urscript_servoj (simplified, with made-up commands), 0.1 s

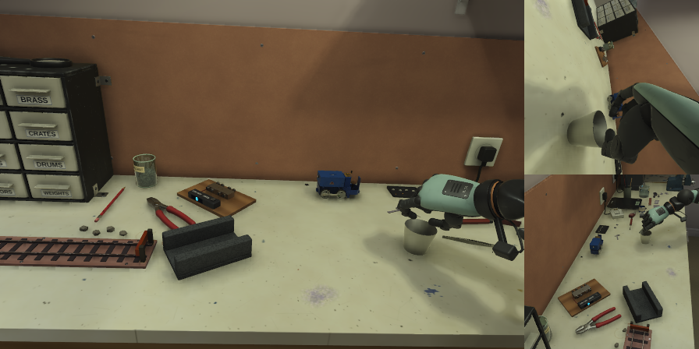R joints 36 -3 103 -70 -32 -29, 446 -29 70, 61 -10 -79, 47 84 25, 11, tips 15 28 109, 22 64 110, 5 44 71, -11 40 64, -27 38 58. Torso joints 498. Camera -118 316 414, 91 -4 -42, -2 -100 5
servoj([0.6330, -0.0606, 1.7951, -1.2284, -0.5599, -0.5139])
rq_move(226)
set_thumb([0.015, 0.028, 0.109])
set_index([0.022, 0.064, 0.110])
set_middle([0.005, 0.044, 0.071])
set_ring([-0.011, 0.040, 0.064])
set_little([-0.027, 0.038, 0.058])
set_torso([0.498])

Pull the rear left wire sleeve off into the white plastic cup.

servoj([0.6355, -0.0604, 1.8019, -1.2352, -0.5616, -0.5055])
rq_move(190)
set_thumb([0.015, 0.017, 0.109])
set_index([0.023, 0.075, 0.110])
set_middle([0.005, 0.043, 0.074])
set_ring([-0.011, 0.040, 0.066])
set_little([-0.027, 0.037, 0.059])
